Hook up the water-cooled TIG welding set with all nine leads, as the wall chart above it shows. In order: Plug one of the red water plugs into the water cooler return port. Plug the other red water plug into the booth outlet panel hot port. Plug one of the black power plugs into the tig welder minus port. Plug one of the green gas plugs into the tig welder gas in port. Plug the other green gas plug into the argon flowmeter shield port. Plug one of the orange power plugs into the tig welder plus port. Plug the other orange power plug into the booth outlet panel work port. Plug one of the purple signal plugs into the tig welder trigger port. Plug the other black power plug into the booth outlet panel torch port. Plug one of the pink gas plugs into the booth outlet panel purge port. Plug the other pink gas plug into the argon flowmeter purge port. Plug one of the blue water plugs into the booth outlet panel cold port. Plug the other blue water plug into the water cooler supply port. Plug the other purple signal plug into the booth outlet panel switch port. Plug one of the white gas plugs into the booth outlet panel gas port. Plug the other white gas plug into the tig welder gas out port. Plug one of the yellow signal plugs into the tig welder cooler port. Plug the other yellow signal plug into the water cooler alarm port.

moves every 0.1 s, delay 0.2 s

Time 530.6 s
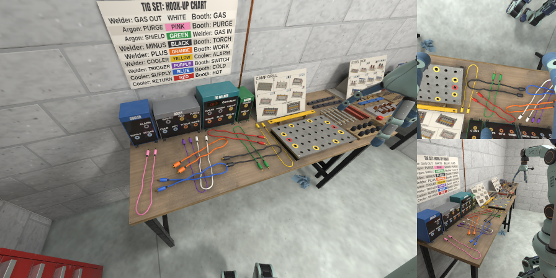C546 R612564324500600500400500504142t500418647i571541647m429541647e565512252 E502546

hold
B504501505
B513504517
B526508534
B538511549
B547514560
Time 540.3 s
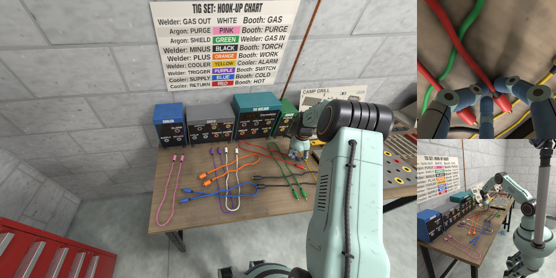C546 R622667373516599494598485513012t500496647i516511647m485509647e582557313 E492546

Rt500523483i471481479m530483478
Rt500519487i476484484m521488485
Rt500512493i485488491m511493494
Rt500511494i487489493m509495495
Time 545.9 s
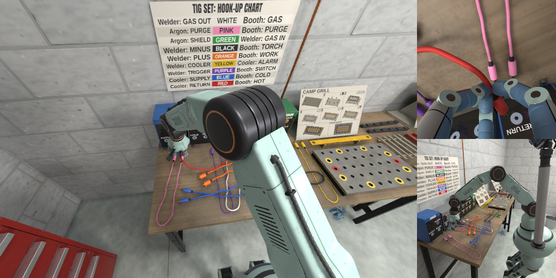C546 R468650367497598518431484571001t500497646i511511645m493503643e514545298 E492546

R500502506t500517489i482485487m515492490
R500500502t500513492i487488491m510495494
Rt500512493i488489492m509496495
Rt500513492i486488491m511495494
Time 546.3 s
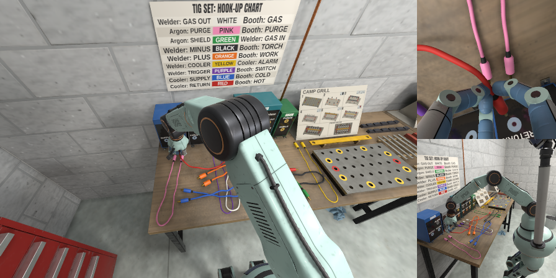C546 R467653371496598518431484571001t500497646i511511645m493503643e513548300 E492546

Rt500512493i487489492m509496495
hold
Rt500513493
Rt500513492m510495494
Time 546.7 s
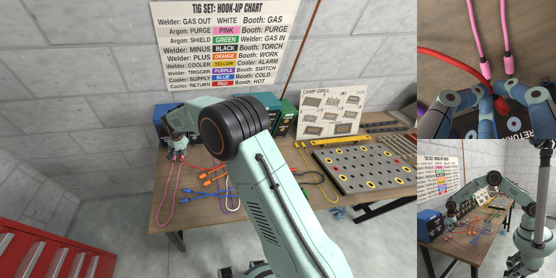C546 R467653371496598519431484571002t500497647i512511646m492503643e513548300 E492546

Rt500514492i486488491m511495494
Rt500515491i485488490m512494493
R497500508498502500500i484487490
R494500519496504499500t500516490i483487489m513494492
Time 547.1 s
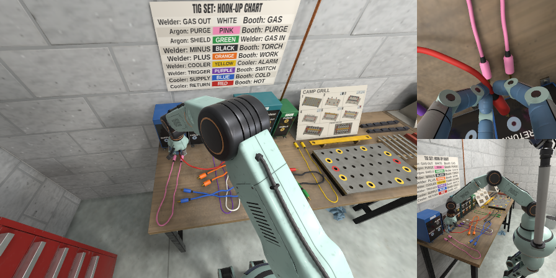C546 R467653371496598519431484571002t500496647i512511646m492503643e513548300 E492546

R494501520496504499500m513493492
R496501514t500517489i482486488m514493491
R498500508m515493491
R499500506t500518489i481486487m515492490
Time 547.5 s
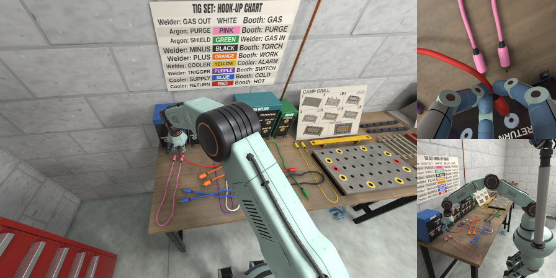C546 R465653378498599514434488574002t500497647i512510646m492503643e511556304 E492546

R499500507
R499501507
R499501507t500519487i479484485m517491488
R499500506t500520487m518491488
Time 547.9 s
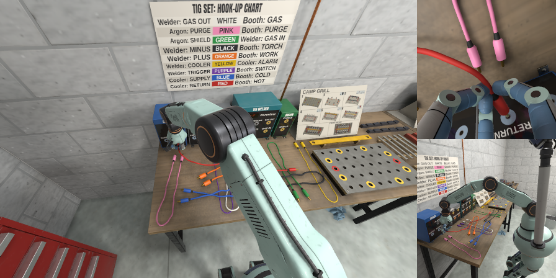C546 R464653381498599514434488574002t500497646i512510646m492503643e511558306 E492546

R499499504t500520486i478483484m519490487
Rt500523484i475482480m521489484
R500500502t500525481i472481477m524488481
hold
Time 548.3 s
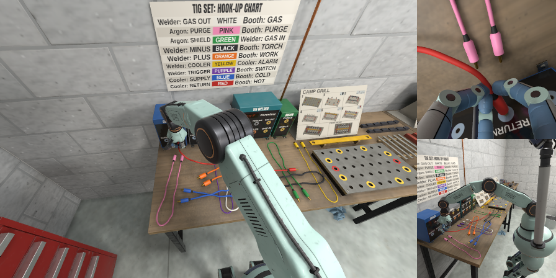C546 R464653383498599514434488574001t500497646i512510646m493503643e510560307 E492546

hold
R499500504
R499500507
R499500509
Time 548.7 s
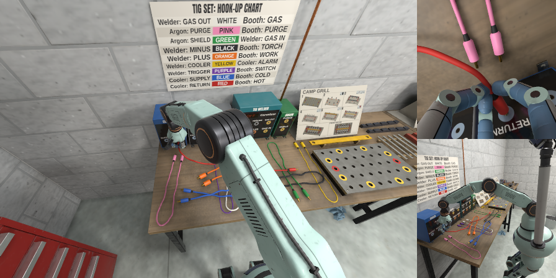C546 R464653383498599514434488574001t500497646i511510645m493502642e510561307 E492546

R499500509
R498499511i472481477
R498499512
R498500511t500527481
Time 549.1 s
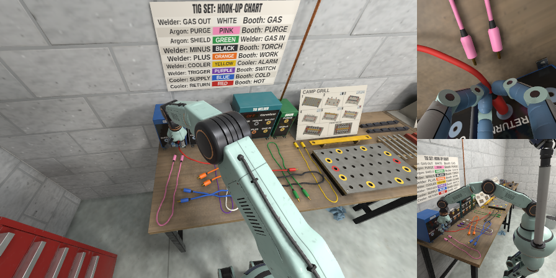C546 R464654385498599514434488574001t500496647i511509645m493501642e510564309 E492546

hold
R500499504
R500499500
R500499498
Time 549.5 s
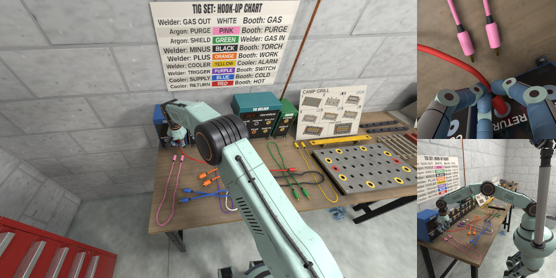C546 R463654387498599513434489574001t500495647i512508646m493501642e510565310 E492546

R501499496
R501499496
hold
hold
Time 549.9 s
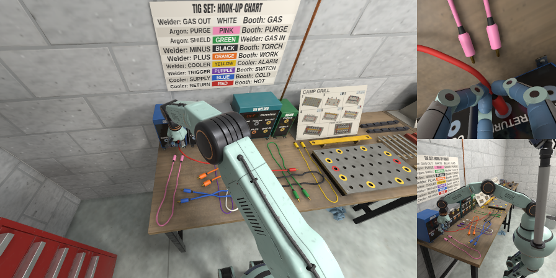C546 R464654385498599514434488574001t500496646i511509645m493502642e510562308 E492546

Rt500525483i474482479m522489483
R500499499t500513490i482487487m513494491
Rt500494498i497495497m498503501
Rt500483500i506501501m489508504
Rt500482500i507502501m488510505
Rt500484501i507502501m489509504
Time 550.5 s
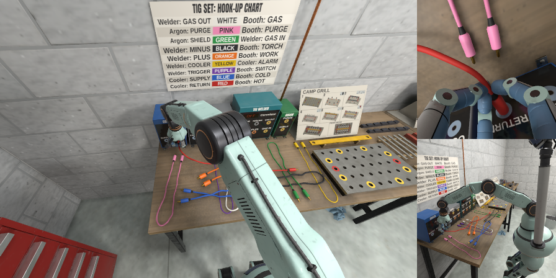C546 R464654385498599515434488574007t500491645i513509646m491503643e510562308 E492546

Rt500493501i504501501m493506503
Rt500500501i501500501m495505502
Ri499500500
R500500499t500503500
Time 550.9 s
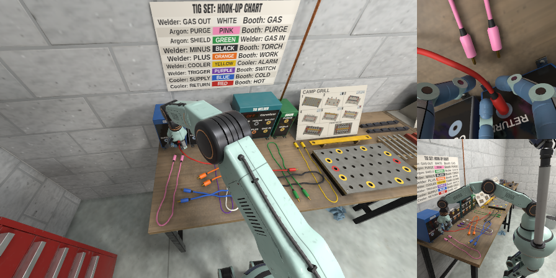C546 R464653385498599514434488574030t500476647i519511647m480511647e510562308 E492546

R500499498m501500500
R500498495m503498499
R501496493
R501491493m503498499
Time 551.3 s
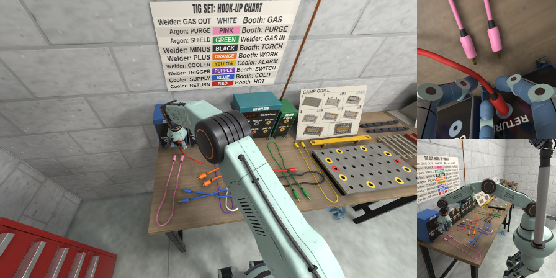C546 R464653384498599514434488574028t500479647i518510647m479513648e510561307 E492546

R504485491
R512481487
R522481485500503500500
R532488487499510500500
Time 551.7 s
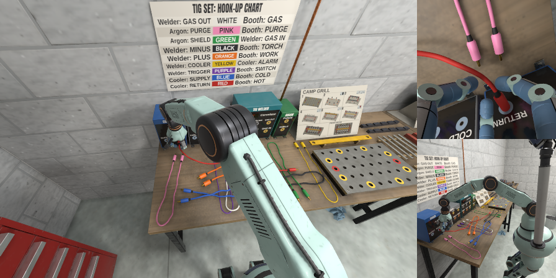C546 R466648379498599515434487574026t500479647i518511647m481511647e513553304 E492546

R539496491499516500500
R548500493499518500500
R552501492499518501500
R556502491499519501500
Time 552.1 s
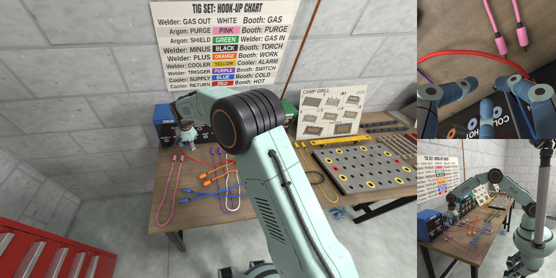C546 R483645375500599514450487586026t500479647i518510647m482511647e522542300 E492546

R556502491499519500500
R555502492500518500500
R554502492500518500500
R555502491499518500500
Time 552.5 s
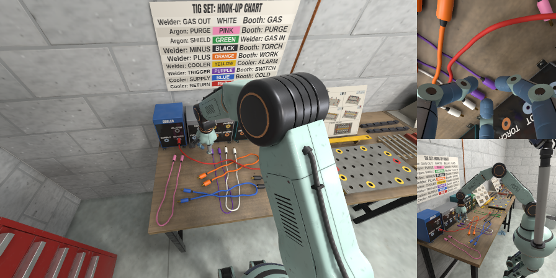C546 R507646371502599514476487596026t500479647i518511647m482511647e533534296 E492546

R556502491499518500500
R554502492499518500500
R555502492499518500500
R555501492499518500500
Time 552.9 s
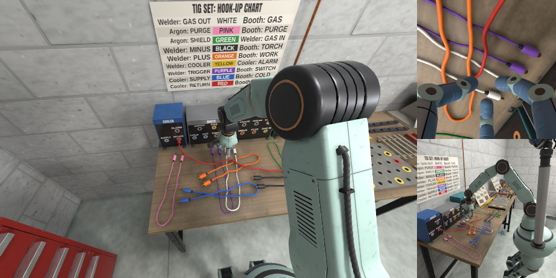C546 R531647367504599512503488599026t500479647i518511647m482511647e542530294 E492546

R556502491499518500500
R555502492499518500500
R556502492499518500500
R555502492499518500500
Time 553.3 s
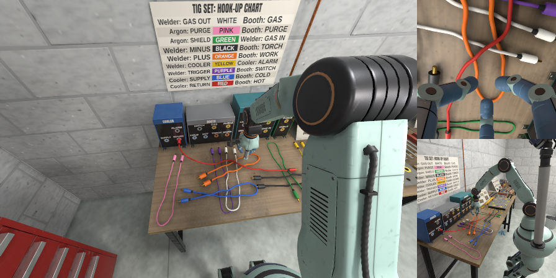C546 R555647363506599509530489595026t500479647i518511647m482511647e552528293 E492546

R555502491499518500500
R555503491498518500500
R554502492498518500500
R555502492499519500500
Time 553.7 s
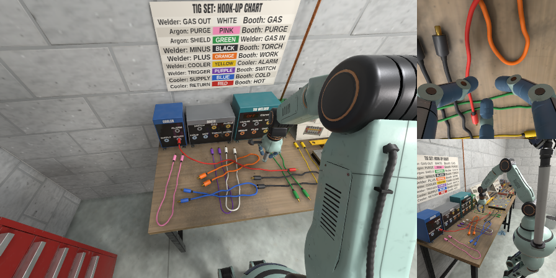C546 R579648359507600506554491583026t500479647i518511647m482511647e561528293 E492546

R554502492499518500500
R549503492499518500500
R542504494499516500500
R532509495499511500500
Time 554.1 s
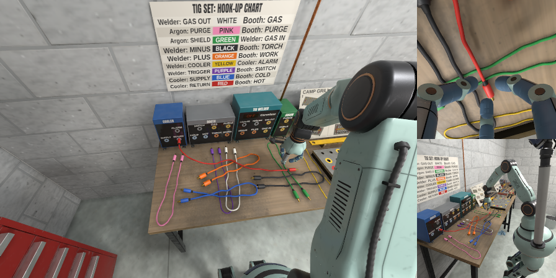C546 R602649356507600502576493565026t500479647i518511647m482511647e571531294 E492546

R523513497
R512514499500502499500
R504511500
hold
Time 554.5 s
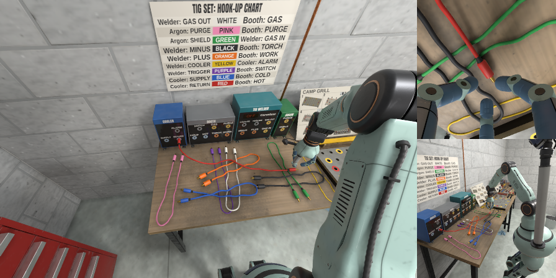C546 R612654354507600501582494557026t500479647i518511647m482511647e577535296 E492546

hold
hold
R490502498500501501500t500499500i501500500m499500500
R480505497
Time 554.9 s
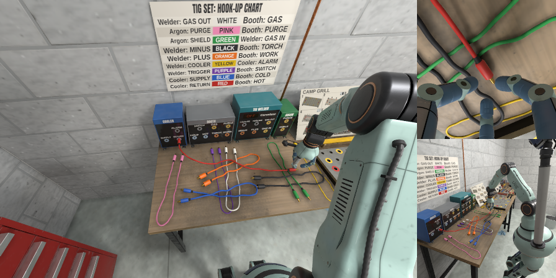C546 R613655354507600501582494557026t500479647i518511647m482511647e578535297 E492546

R469507496500502502500
R463509495500503503500
R462513495500503503500
R466515496500503503500
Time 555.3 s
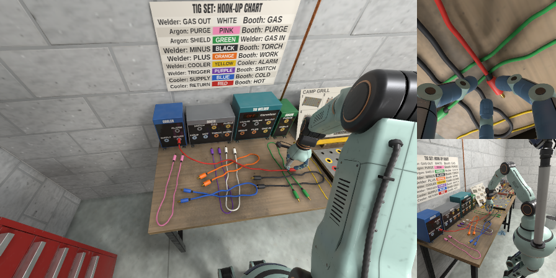C546 R600658353504600500584496554028t500478647i519511647m481511647e573534297 E492546

R478517498
R492518499
R499514499
R500508500
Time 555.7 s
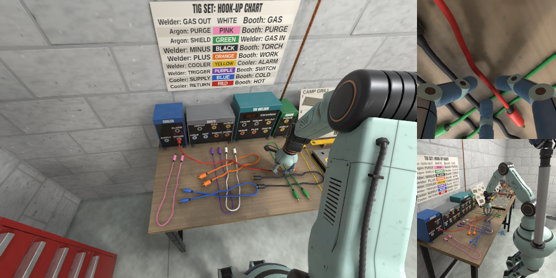C546 R591666351502600500585498552028t500478647i519511647m481511647e570536300 E492546

R500504500
hold
hold
R501502502t500505500i495498500m505497500
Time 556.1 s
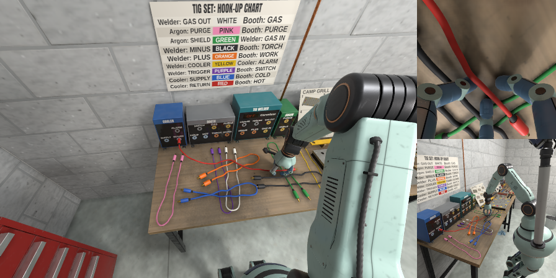C546 R591668352501600500585499552027t500479647i519511647m481511647e571537301 E492546

R501502503
hold
R500502501t500505500i495498500m505497500
Rt500505500i496498500m505498500
Ri496497500m505498500
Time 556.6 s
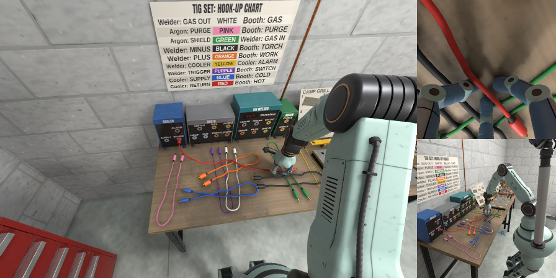C546 R591668352501600500585499552018t500483646i515509647m485508647e571538302 E492546

Rt500505500i496497500m505497500
Rt500505500i496497500m505497500
Rt500505500i495497500m505497500
Rt500505500i495497500m505497500
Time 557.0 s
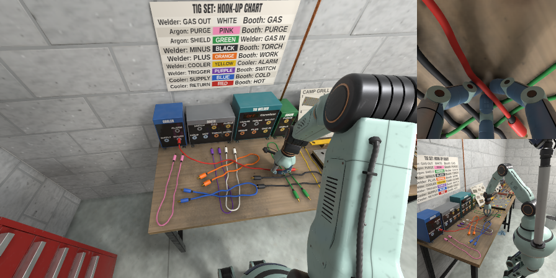C546 R591668352502600500585498552008t500488647i511506647m490506647e571538302 E492546

Rt500506499i494497499m506497499
R504503494t500502499i498499499m507496499
R508503489t500507496i491495495m509495495
R508502488499500500500t500512494i484492491m514492491
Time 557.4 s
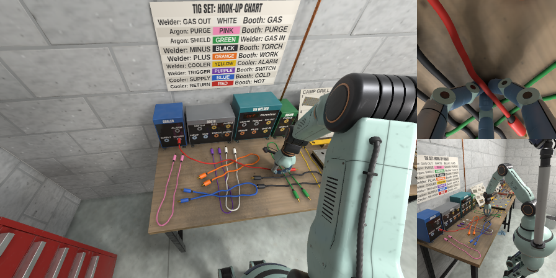C546 R591667352502600501585498552004t500490648i510505648m491504648e571537301 E492546

R506502490t500516492i477490487m518490487
R504501495t500515492
R502501498i480490488
hold
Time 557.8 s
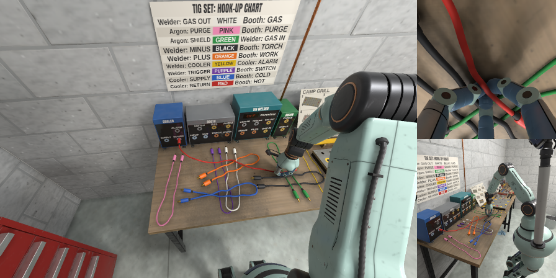C546 R594667348502600500585498552000t500494646i509504647m495502647e572536300 E492546

hold
R500500500
hold
hold
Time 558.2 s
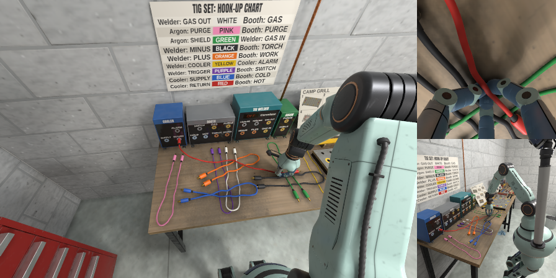C546 R594667348502600500585499552000t500494646i509504647m495503647e572536300 E492546

hold
Rt500512493i481490488m516491489
Rt500504496i490495493m507496494
Rt500492499i502502498m494503498
Rt500486500i509507499m487508500
Rt500485501i510508500m486509501
Rt500490501i510507501m487509502
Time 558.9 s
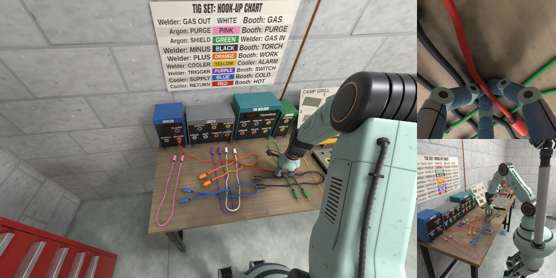C546 R594667348502600500585499552006t500488645i510505645m492504645e572536300 E492546

Rt500497500i504503501m490507501
Ri501500501m493505501
Rt500501500
hold
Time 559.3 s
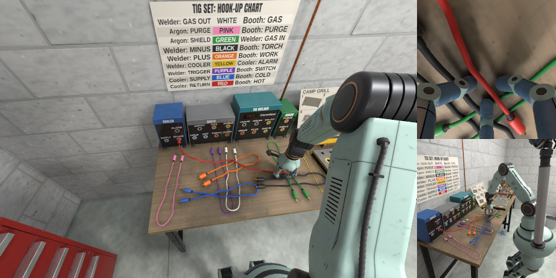C546 R594667348502600500585499552029t500478646i519511646m480512646e572536300 E492546

Rm498501502
R501500499m499500502
R501499499
R501496499m500499501
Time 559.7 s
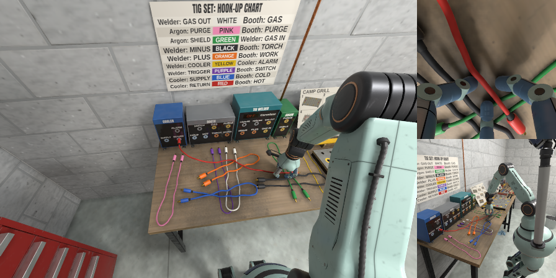C546 R594667348502600500585499552028t500479646i518510647m479513647e572536300 E492546

R501490500m500499500
R504479501500498500500m501499500
R510469503500494499500m502498499
R519465505501489498500m503499499
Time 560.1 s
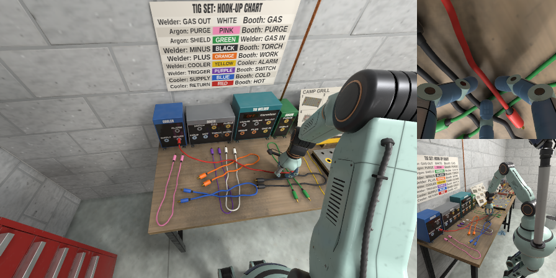C546 R595663348502600500585499553028t500479646i518510647m479512648e571533297 E492546

R525467506501485497500m502499499
R525472506500486497500
R519479505500489498500
R512486503500493498500
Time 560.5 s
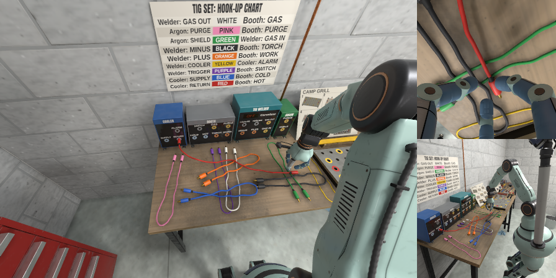C546 R604648350505600502573495568026t500479646i518510647m481511647e572529291 E492546

R507491502500496499500
R504496501
hold
hold
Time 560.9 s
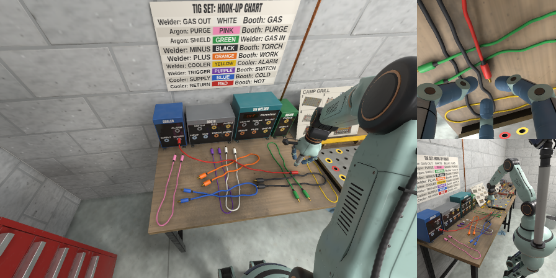C546 R608644351506600502568494573026t500479646i518510647m481511647e573528289 E492546

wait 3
R499500501
hold
R500500501
hold
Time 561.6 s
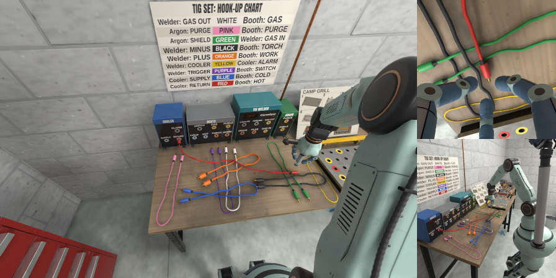C546 R608644351506600502568494573026t500479646i518510647m481511647e573528290 E492546

hold
R499501500499490499500
R498503501498480499500
R497504501498470499500
R497504501497463499500
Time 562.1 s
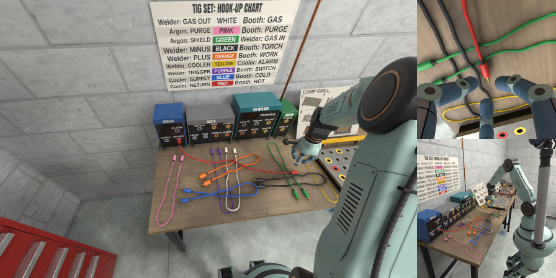C546 R607644351507600502560494580026t500479646i518510647m481511647e573528290 E492546

R497505501496460499500
R497509502496461500500
R498525501498474500500
R499541500499488500500
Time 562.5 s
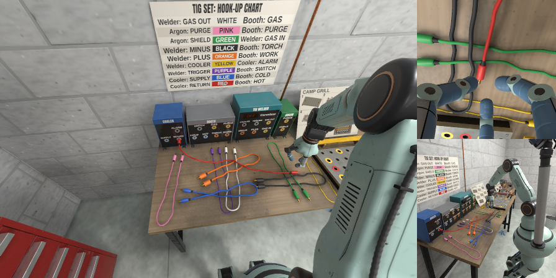C546 R606647352507600501510498600026t500479646i518510647m481511647e573530292 E492546

R500540500
R500528500
R500518500
R500511499
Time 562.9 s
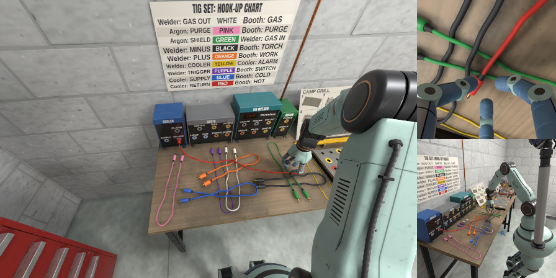C546 R606661352507600500492500600026t500479646i518510647m481511647e575537299 E492546

R500506496
R501504493
R501502491
R501502492t500499501
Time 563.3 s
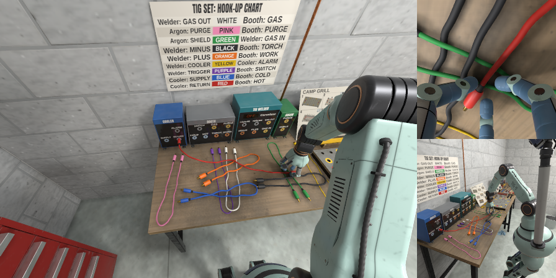C546 R606666351507600500492500600026t500479646i518510647m481511647e576538300 E492546

R500501498
R499501503
R499503505t500497501
R500504505t500498501
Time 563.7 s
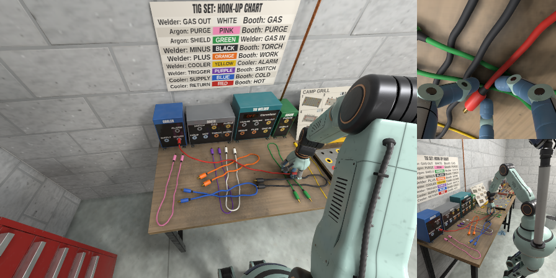C546 R606666349507600501492500600025t500480646i518510647m481511647e576538300 E492546

hold
hold
hold
hold
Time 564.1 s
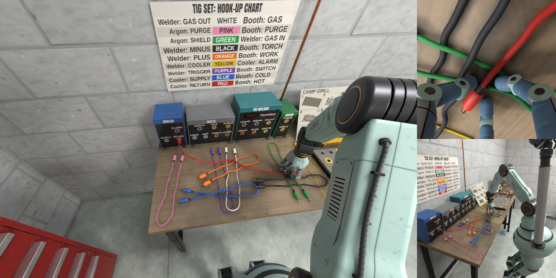C546 R606667351507600500492500600027t500478647i518510647m481511647e576539301 E492546

Rt500501500
hold
Rt500506499i495497500m504498500
R499502499500500499500t500507499m504497500
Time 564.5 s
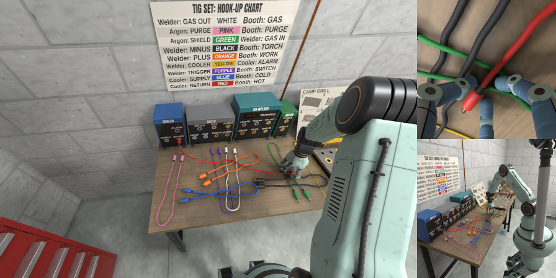C546 R606667351507600500492500600027t500478647i518510647m481511647e576539301 E492546

R497502499501500497500i495497500m504497500
R497502498501500495500t500506500i495497500m500499500
R498502498501500494500t500505500i495497500m499500500
R499502499500500495500t500501500
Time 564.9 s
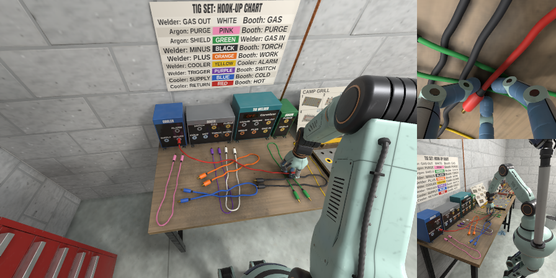C546 R605667350511599501492500600017t500483647i512507647m484509647e575538301 E492546

R500502499500500496500i496497500
Ri496497500
Rt500500499i496497500
Ri496497500
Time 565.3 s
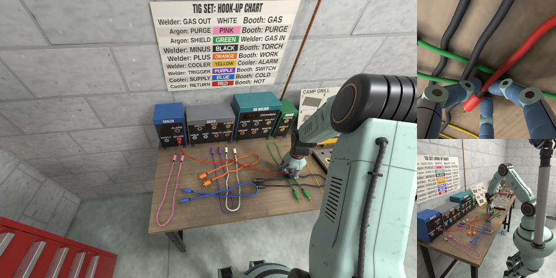C546 R605667350517599501492500600014t500484647i508505647m483510647e573537300 E492546

Ri496497500
Ri496497500
Ri495497500
Ri495496500
